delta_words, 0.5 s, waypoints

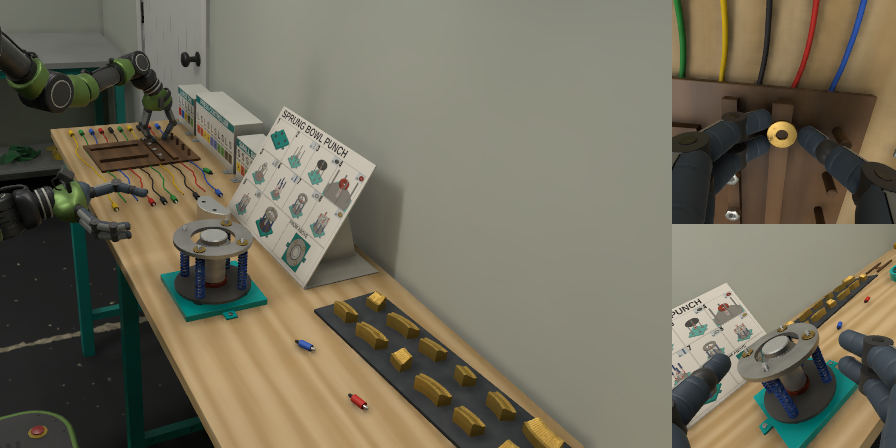R -340 596 1202, 100 7 -6, -8 33 -94, 86, tips 0 -52 146, 12 51 146, -12 51 147. L -490 758 2061, -1 100 -1, 85 1 52, 21, tips 0 20 145, 12 -18 147, -12 -18 147. Base. Camera 783, 4 44 90, 100 -9 0

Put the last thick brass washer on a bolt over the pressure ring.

R right 0 open 1t500500500i500500500m500500499 L left 1 down 3 near 1 tipaway 0 close 19t500493498i500507498m500506498 B500500500
